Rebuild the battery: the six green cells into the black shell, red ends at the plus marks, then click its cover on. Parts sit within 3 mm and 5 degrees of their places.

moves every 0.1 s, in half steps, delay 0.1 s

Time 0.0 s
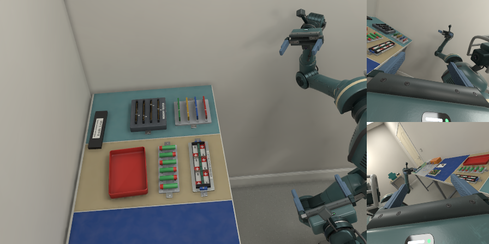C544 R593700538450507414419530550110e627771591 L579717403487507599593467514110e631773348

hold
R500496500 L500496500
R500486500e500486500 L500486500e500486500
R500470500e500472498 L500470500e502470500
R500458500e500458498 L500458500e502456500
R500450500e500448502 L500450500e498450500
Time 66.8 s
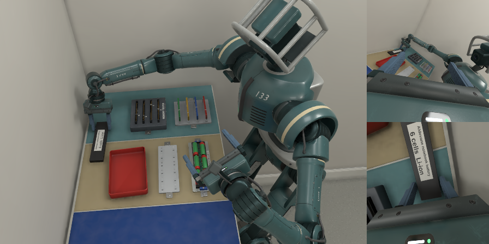C544 R399785535500595469400500499063e470730574 L505685413458507591585467541110e571741376

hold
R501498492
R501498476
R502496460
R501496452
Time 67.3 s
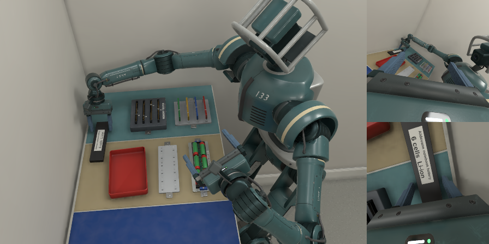C544 R399785532500595469400500499069e470730574 L505685413458507591585467541110e571741376

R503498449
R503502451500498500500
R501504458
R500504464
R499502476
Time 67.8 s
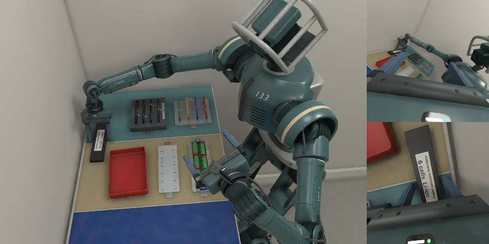C544 R399785520501595469400500498069e468730566 L505685413458507591585467541110e571741376

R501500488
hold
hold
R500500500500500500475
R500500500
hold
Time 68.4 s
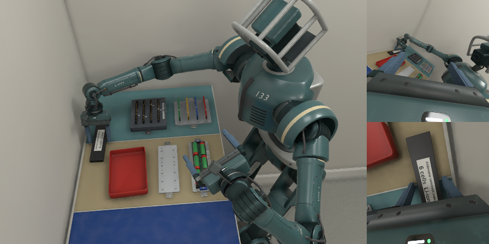C544 R399785517501595469400500498065e468730564 L505685413458507591585467541110e571741376

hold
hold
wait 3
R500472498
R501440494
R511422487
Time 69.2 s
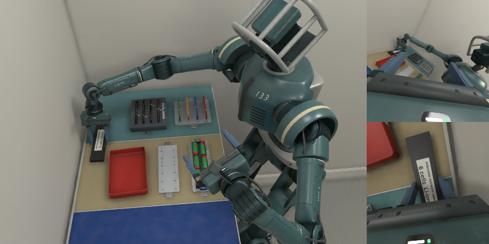C544 R399783517501595469400500498053e468729565 L505685413458507591585467541110e571741376

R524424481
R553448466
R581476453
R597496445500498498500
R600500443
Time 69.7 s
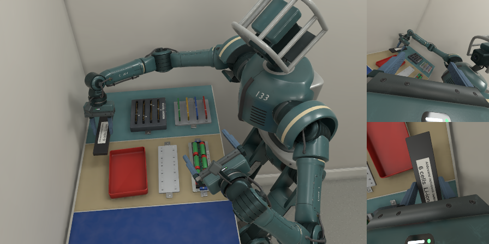C544 R410767510500595469400499498053e468726572 L505685413458507591585467541110e571741376

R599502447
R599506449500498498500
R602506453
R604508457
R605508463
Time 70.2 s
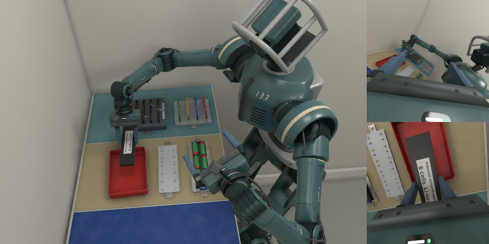C544 R436768495501595469400500497053e471729577 L505685413458507591585467541110e571741376

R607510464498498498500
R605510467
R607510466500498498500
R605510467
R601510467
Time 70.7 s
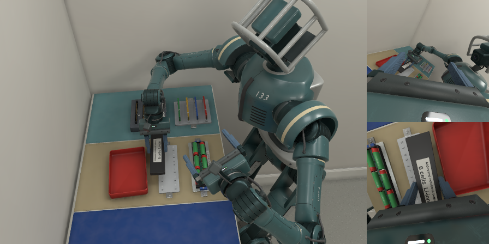C544 R464771486501595468400500496053e472733576 L505685413458507591585467541110e571741376

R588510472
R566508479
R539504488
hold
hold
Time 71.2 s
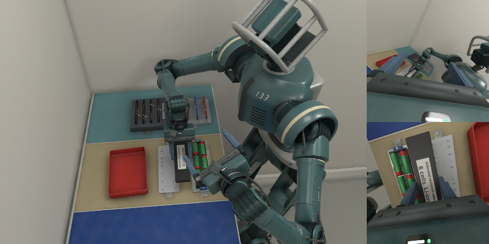C544 R485773479501595468400500496053e471737568 L505685413458507591585467541110e571741376

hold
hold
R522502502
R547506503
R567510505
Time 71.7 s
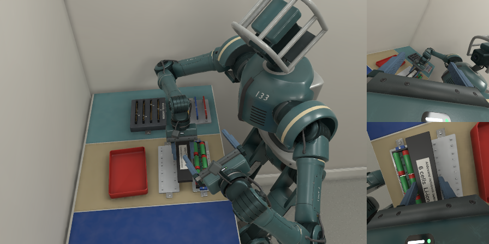C544 R488773479502595468400500496053e471738568 L505685413458507591585467541110e571741376

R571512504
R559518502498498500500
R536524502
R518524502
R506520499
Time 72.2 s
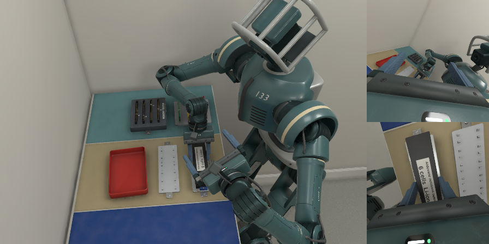C544 R502778480501595468400500495053e472743565 L505685413458507591585467541110e571741376

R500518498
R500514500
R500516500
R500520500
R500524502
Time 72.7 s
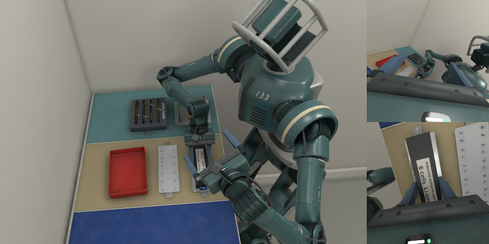C544 R502780480501595467400499495053e473744565 L505685413458507591585467541110e571740376

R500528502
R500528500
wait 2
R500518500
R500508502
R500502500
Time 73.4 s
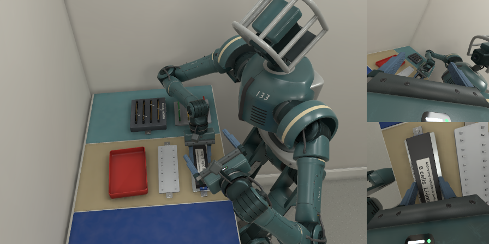C544 R502780480501594466400499495053e474745566 L505685413458507591585467541110e571741376

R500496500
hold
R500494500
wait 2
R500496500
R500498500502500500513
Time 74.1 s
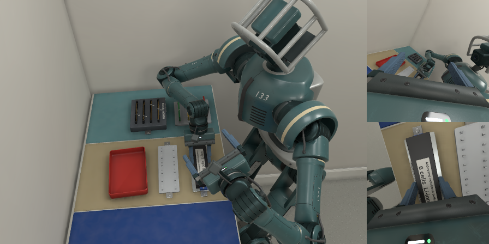C544 R502780480501594467400499495053e473744566 L505685413458507591585467541110e571740376

hold
hold
R500502502
hold
R500494504
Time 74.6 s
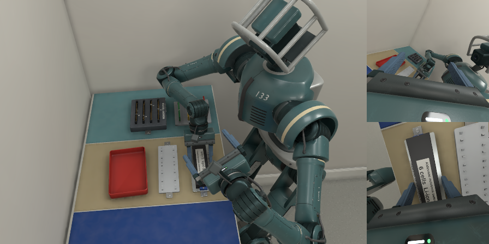C544 R502780480501595468400499495066e473744565 L505685413458507591585467541110e571741376

R501486508
R499482508
R499484506
hold
hold
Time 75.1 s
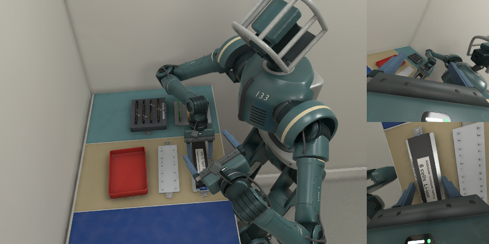C544 R502776481501595468400500495066e473743566 L505685413458507591585467541110e571741376

hold
R500500500500500500464
hold
hold
hold
hold
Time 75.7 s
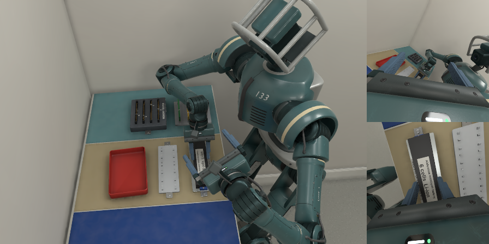C544 R502776481501595468400500495043e472742566 L505685413458507591585467541110e571741376

hold
R500504500
R500512500
R500516500
R500516500
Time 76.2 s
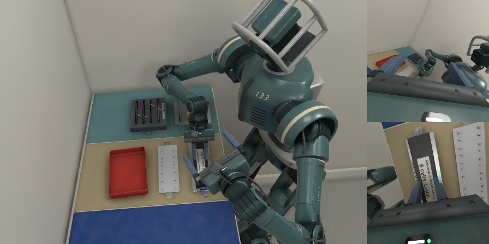C544 R502777481501595468400500495030e473743566 L505685413458507591585467541110e571741376

R500514500
R500520500
R500526500
R500532500
R500538500
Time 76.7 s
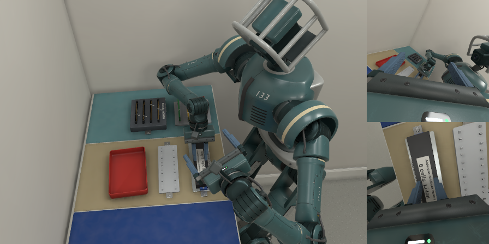C544 R502778481501594467400499495030e473743567 L505684413458507591585467541110e571741376

R500542500
R500546500
hold
hold
R500518500
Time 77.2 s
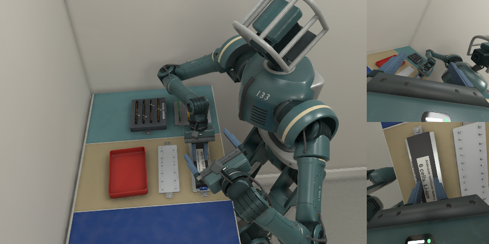C544 R502778482501594466400499495030e473744568 L506685413458507591585467541110e571741376

R496490500506500497540
R482458504
R463432508
R437436511
R417452513
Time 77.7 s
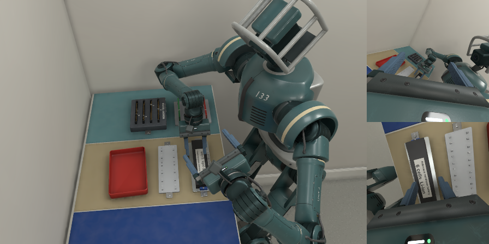C544 R496769483502595468400500495057e471739567 L505684413458507591585467541110e571741376

R423468512
R443478510
R470488505
hold
hold
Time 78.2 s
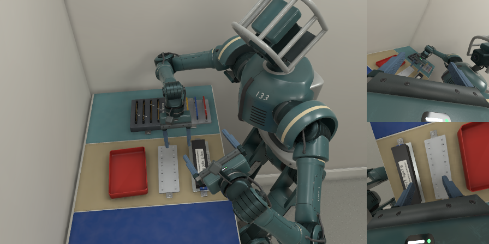C544 R481762485502595468400501495070e471733574 L505685413458507591585467541110e571740376

hold
hold
hold
hold
R502502498
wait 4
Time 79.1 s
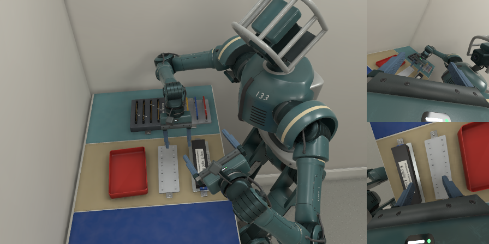C544 R482762485502595468400500495070e471733573 L505685413458507591585467541110e571740376

hold
hold
hold
hold
hold
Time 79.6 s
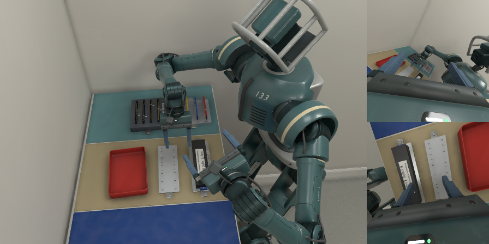C544 R482762485502595468400501495070e471733573 L505685413458507591585467541110e571741376

done
